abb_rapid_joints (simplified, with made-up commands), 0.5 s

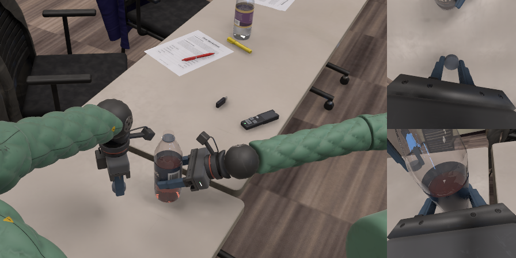R joints 73 59 -86 125 -153 29 -125, 752 -122 79, 69 62 -38, 67 -74 0, 66. L joints 122 21 -127 101 -63 63 130, 765 15 118, 0 0 -100, -92 40 0, 32. Torso joints 480. Camera 35 437 1007, 57 -51 -65, -65 -76 4
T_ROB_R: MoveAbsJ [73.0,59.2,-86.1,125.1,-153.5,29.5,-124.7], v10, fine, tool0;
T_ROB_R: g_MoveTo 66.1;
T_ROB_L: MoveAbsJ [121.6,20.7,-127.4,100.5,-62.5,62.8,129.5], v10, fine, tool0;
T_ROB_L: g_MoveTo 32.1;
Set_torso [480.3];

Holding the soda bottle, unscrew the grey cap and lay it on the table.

T_ROB_R: MoveAbsJ [72.8,59.2,-85.9,125.1,-153.8,29.5,-124.6], v10, fine, tool0;
T_ROB_R: g_MoveTo 64.5;
T_ROB_L: MoveAbsJ [113.9,21.0,-127.1,100.5,-70.7,59.8,133.4], v200, fine, tool0;
T_ROB_L: g_MoveTo 1.2;
